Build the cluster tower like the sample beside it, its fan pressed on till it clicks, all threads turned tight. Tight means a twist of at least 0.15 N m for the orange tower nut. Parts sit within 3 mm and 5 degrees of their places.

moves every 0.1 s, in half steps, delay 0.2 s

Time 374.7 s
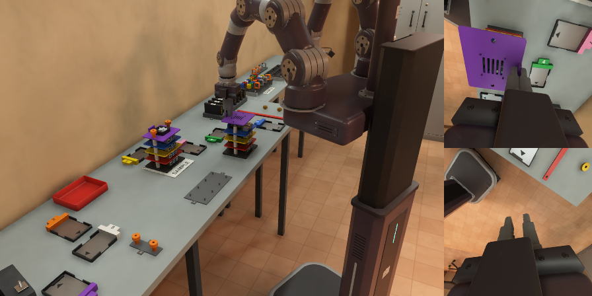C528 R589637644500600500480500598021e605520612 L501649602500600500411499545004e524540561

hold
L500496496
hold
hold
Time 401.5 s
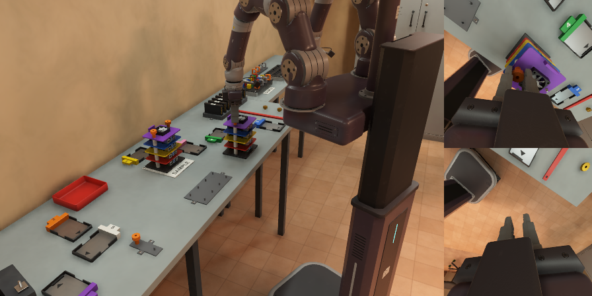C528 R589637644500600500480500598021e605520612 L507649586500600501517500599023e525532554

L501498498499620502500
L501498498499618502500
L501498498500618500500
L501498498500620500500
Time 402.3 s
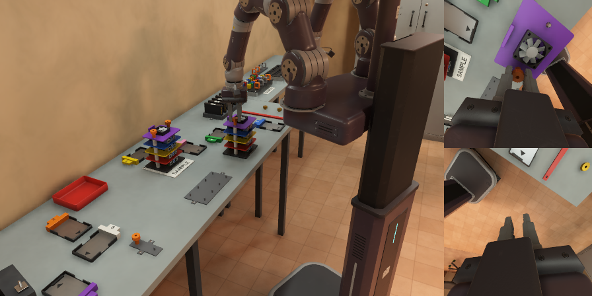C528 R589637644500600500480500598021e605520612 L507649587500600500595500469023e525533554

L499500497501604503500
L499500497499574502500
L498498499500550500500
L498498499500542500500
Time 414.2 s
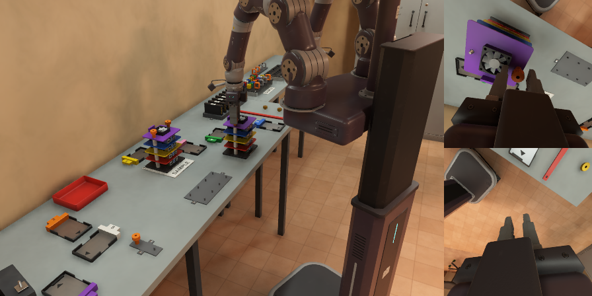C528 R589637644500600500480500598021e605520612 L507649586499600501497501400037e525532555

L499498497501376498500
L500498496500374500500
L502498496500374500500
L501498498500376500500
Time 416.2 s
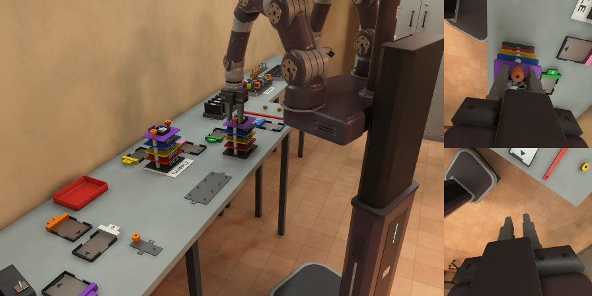C528 R589637644500600500480500598021e605520612 L507649586499600501403499526037e525532554

L501498498501426498500
L499498497500470500500
hold
L501500498500500500500
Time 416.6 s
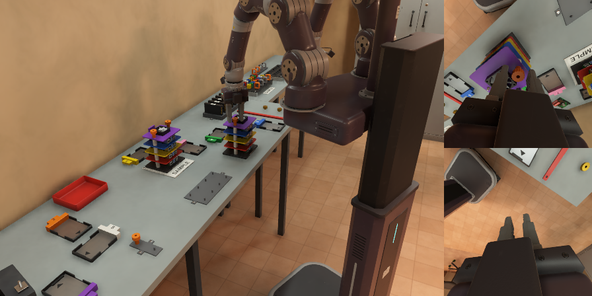C528 R589637644500600500480500598021e605520612 L507649586500600501404500471037e525532554

hold
hold
L500498496
L501498494
hold
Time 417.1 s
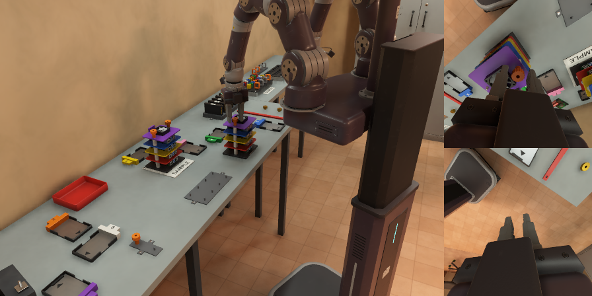C528 R589637644500600500480500598021e605520612 L507649586500600501404500471037e525532554

hold
hold
L501498498500500500484
hold
hold
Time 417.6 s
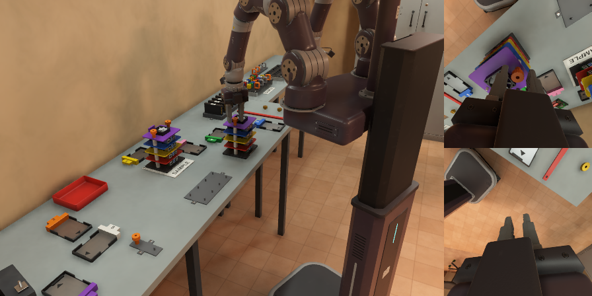C528 R589637644500600500480500598021e605520612 L507649586500600501404500471037e525532554

hold
L501498498502528501500
L501498498502574501500
L501498498500610500500
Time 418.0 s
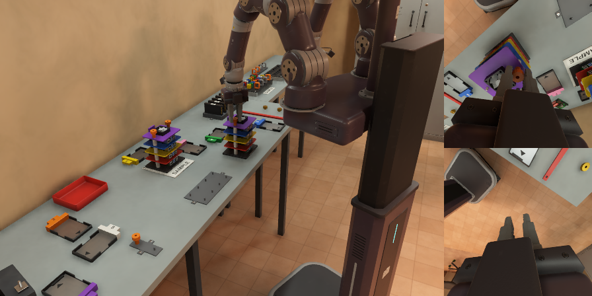C528 R589637644500600500480500598021e605520612 L507649586500600501404500473023e525532554

L501498498499622502500
L501498498499624502500
L501498498500626500500
L501498498500626500500
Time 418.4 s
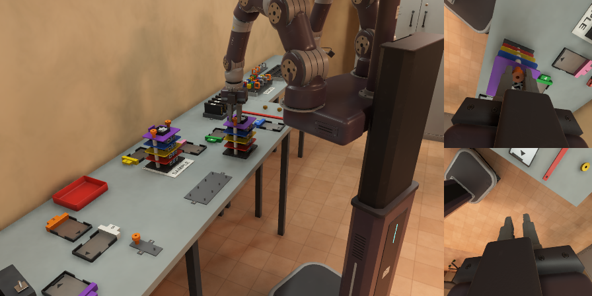C528 R589637644500600500480500598021e605520612 L507649586499600501411499547023e525532554

L501498498500624500500
L501498498500624500500
L501498498500624500500
L502498496500624500500
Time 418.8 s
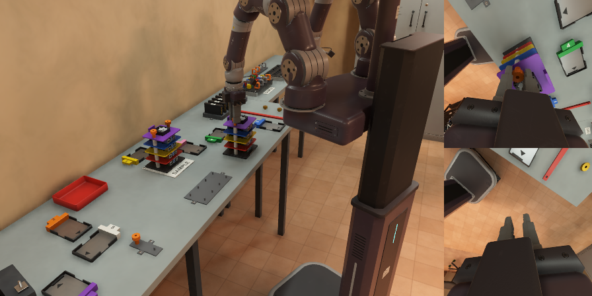C528 R589637644500600500480500598021e605520612 L507649586500600501482499598023e525532554

L502498496499624502500
L502498496499624502500
L502500496500624500500
L500500496500624500500
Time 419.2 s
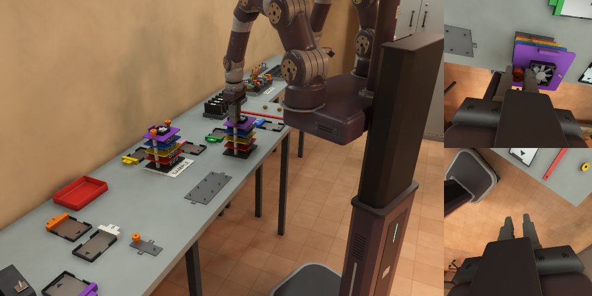C528 R589637644500600500480500598021e605520612 L507649586499600501565500576023e525532554

L500500496499624502500
L500500496499626502500
L500500496499624502500
L500500496499624502500
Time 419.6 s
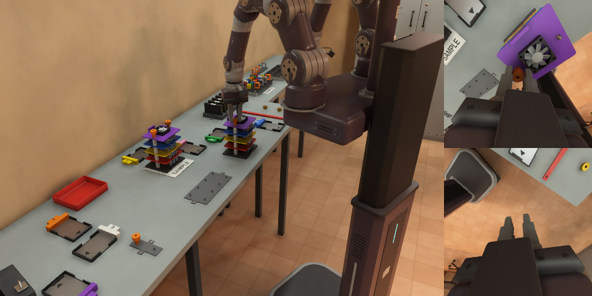C528 R589637644500600500480500598021e605520612 L507649586500600501600501497023e525532554

L500500496499624502500
L499500497500606500500
L499500497500574500500
L499500497499550502500
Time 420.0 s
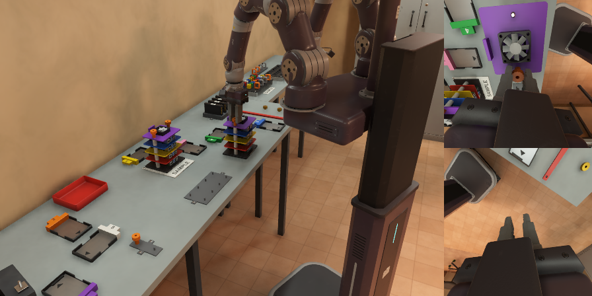C528 R589637644500600500480500598021e605520612 L507649586500600501561501421023e525532554

L497500496499542502500
L499500497500540500500
L499500497500540500500
L499500497500558500500
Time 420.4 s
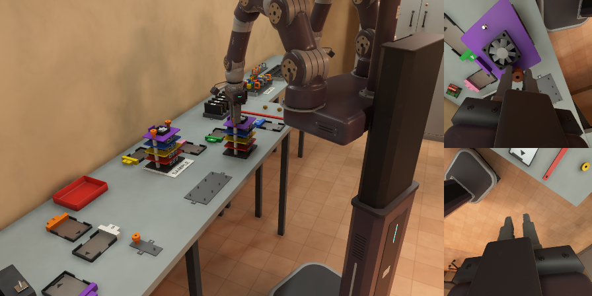C528 R589637644500600500480500598021e605520612 L507649586500600501527501404023e525532554

L499500497502590501500
L499500497502614501500
L498500499499624502500
L498500499499598502500
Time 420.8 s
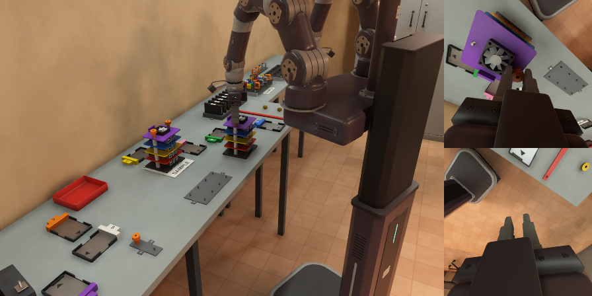C528 R589637644500600500480500598021e605520612 L507649586500600501476501403023e525532554

L498498499502552501500
hold
hold
hold
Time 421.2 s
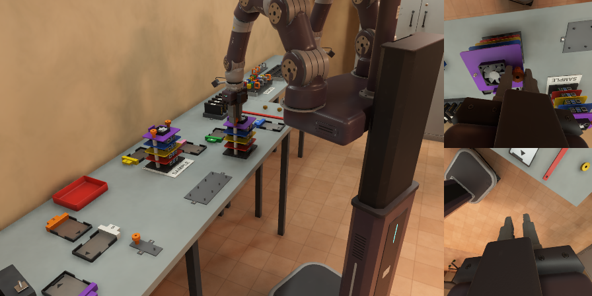C528 R589637644500600500480500598021e605520612 L507649586500600501428500431023e525532554

L500498500500498500514
hold
hold
hold
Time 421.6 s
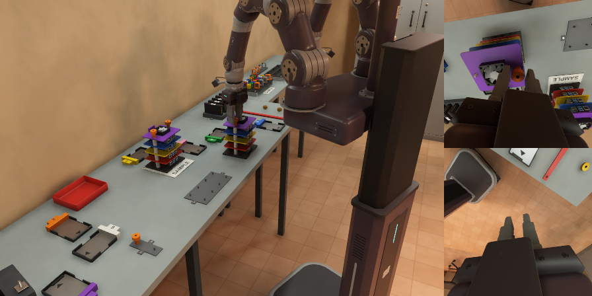C528 R589637644500600500480500598021e605520612 L507649586500600501428500430037e525532555

L500500496500474500500
L500500496500426500500
L501498498500390500500
L501498498500378500500
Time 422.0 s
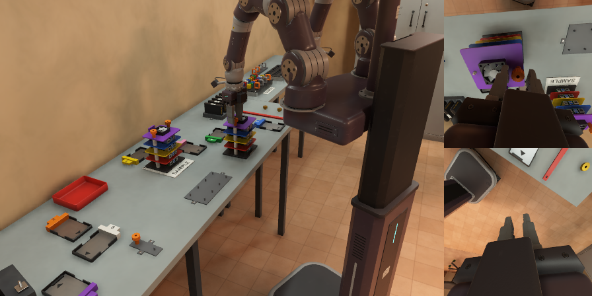C528 R589637644500600500480500598021e605520612 L507650586500600501446500416037e525532555

L501498498502376501500
L499498497502374501500
L501498498501376498500
L501498498501376498500
